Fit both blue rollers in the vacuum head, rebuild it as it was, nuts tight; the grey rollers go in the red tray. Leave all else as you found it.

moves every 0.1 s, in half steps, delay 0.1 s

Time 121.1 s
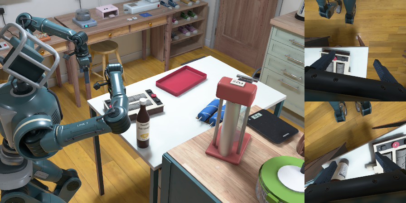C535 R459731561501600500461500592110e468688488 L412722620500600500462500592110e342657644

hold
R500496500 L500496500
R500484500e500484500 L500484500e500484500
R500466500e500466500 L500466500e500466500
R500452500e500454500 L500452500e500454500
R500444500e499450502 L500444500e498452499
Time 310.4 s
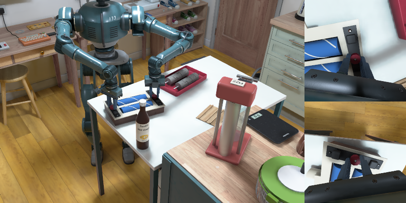C535 R449759605500600499420500560027e385685640 L505761632501600500600499501027e551699692

R502500497501526498500 L496500502500526500500
hold
hold
R502500497498508499517 L495500504502510501516
hold
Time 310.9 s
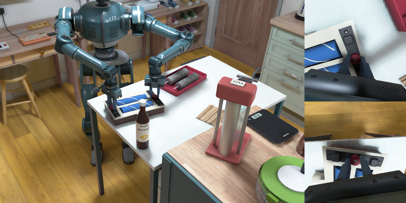C535 R449759605500600500427500569027e385685640 L505761632501600499599499490027e551699692

hold
hold
R498498499 L500498500
R498488499 L500486500
R498472499500500500540 L500472500500500500540
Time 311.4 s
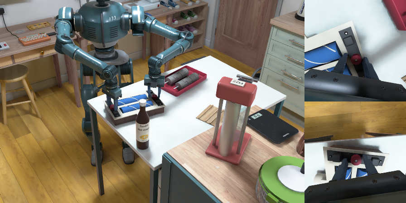C535 R449759605500600499429501571044e385684640 L504760633501600500599499486043e551699692

R500456500500500500540 L500454500500500500540
R500442500500500500540 L500436500500500500540
R501420498500500500540 L500412500500500500540
R501402498500496500540 L500394503500496500540
R497400500500482500537 L505398513500486500537
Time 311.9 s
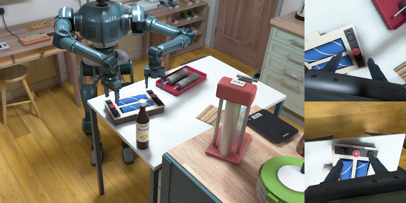C535 R449743605500600499429501571077e384677640 L504743633501600500599499486078e552694692

R492410501500462500500 L510414524500474500500
R486438502502436501500 L512446528500468500500
R482468505502416501500 L510478524500472500500
R480488503500406500500 L506496512502482501500
R480496503500408500500 L502500504
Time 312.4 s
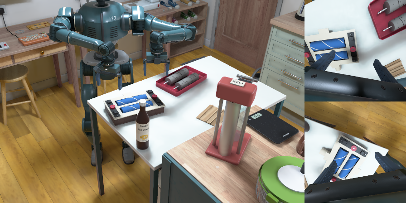C535 R446726606500600499404500526109e380668641 L507728638501600499600499508110e554688695

R485502504500426500500 L500500500
R489502502500450500500
R497500500500476500500
hold
R500500500
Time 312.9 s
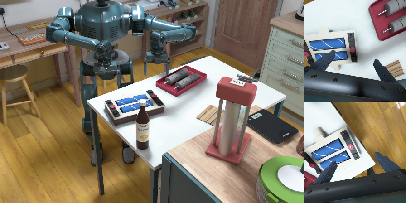C535 R443726606500600499402500478109e376669640 L507728638501600500600499510110e554688696

hold
hold
hold
hold
hold
